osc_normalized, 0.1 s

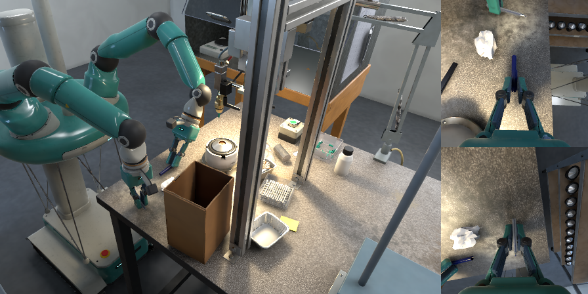R 628 -142 15, 0 0 -100, -25 -97 0, 7. L 578 43 19, 0 -59 -81, -100 -1 0, 12. Camera 1186 -551 714, -46 65 -60, 79 61 4

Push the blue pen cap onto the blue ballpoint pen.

[0.003, 0.001, 0.048, 0.014, 0.006, -0.015, 1.00, -0.005, -0.009, 0.067, -0.005, 0.014, 0.010, 1.00]
